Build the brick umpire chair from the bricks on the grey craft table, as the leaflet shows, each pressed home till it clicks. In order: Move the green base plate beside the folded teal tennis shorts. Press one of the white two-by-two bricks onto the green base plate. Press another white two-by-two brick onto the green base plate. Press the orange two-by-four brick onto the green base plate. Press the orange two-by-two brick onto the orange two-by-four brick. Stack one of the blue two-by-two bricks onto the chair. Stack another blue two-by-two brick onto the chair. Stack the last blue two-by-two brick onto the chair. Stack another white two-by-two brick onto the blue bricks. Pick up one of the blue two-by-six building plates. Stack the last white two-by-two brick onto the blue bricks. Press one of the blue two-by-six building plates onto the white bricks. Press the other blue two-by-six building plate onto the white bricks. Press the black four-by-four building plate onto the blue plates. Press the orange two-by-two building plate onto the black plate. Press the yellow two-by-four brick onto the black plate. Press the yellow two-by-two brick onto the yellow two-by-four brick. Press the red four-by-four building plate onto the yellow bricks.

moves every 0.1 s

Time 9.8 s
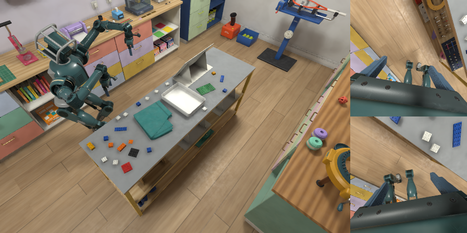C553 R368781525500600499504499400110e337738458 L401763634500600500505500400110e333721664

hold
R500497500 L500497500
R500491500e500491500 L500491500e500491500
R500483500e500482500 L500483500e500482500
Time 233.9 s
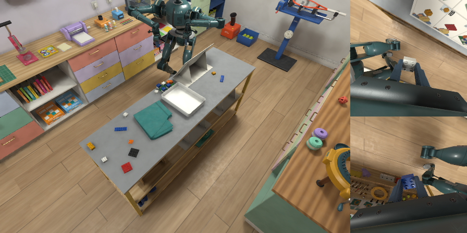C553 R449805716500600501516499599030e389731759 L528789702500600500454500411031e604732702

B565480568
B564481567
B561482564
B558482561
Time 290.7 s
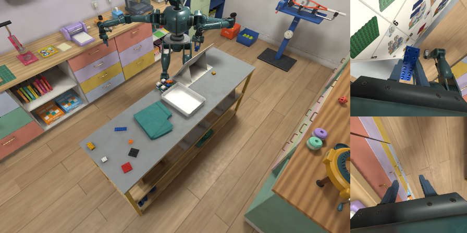C553 R309810732500600500564500423054e372758773 L553788682500600500404500528031e625733704

hold
hold
hold
B501499500
B502497501
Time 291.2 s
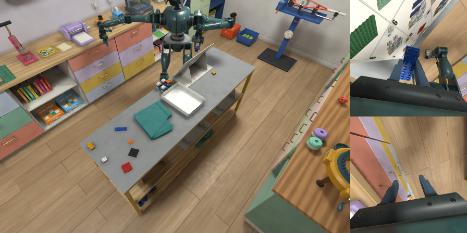C553 R309810732500600500564500423054e372758772 L553789682500600500404500528031e625733704

B504495503
B507492505
B509489506
L499500499 B511486507
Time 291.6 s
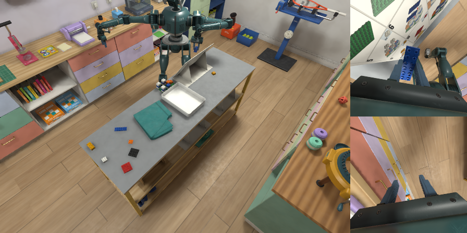C553 R305810726500600500565500424054e368758768 L550789679500600500404500526031e622733703

B514483509
B516481511
B517479512
B519477512
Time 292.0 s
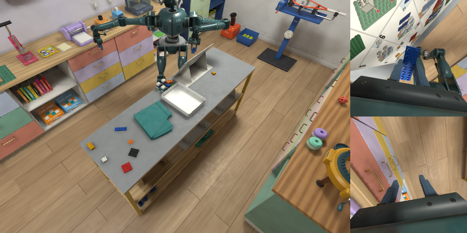C553 R297810712500600500567500426054e359758757 L544789674500600500403500523031e615733701

B521474513
B523472515
B525470517
B526469517
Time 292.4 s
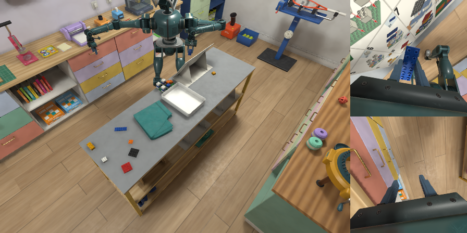C553 R288810695500600500570500429054e347758741 L536788667500600500402500519031e605733696

B527468517
B528466519
B529464520
B530464520
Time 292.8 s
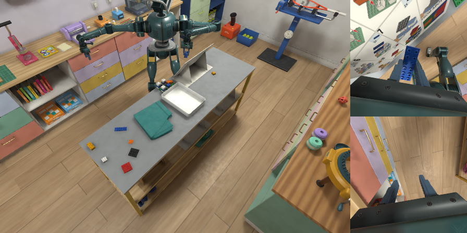C553 R276810671500600500574500433054e332758720 L525789657500600500401500513031e593733690

B531463520
B532462520
B532462521
B532462521
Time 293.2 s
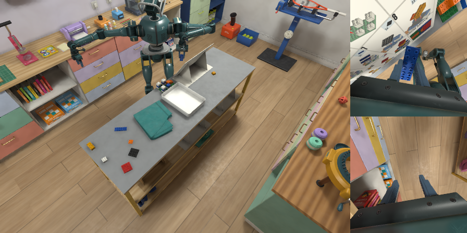C553 R264810639500600500579500439054e318758696 L513788644500600500400500506031e580733683

B532462521
B532462521
B531463520
B530463520
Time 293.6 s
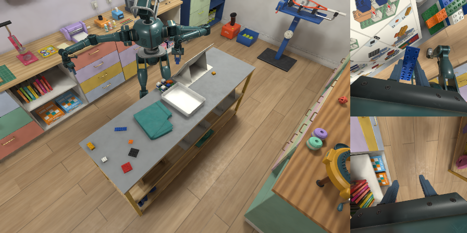C553 R254810611500600500583500444054e305758670 L503789631500600500400500500031e567733674

B530464520
B529465519
B528466518
B527467518
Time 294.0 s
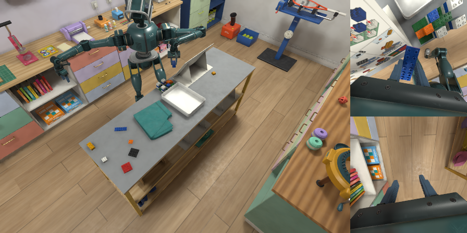C553 R248810584500600500586500449054e295758646 L495789619500600500400500494031e556733666

B526469517
B525471516
B523473515
B520474514
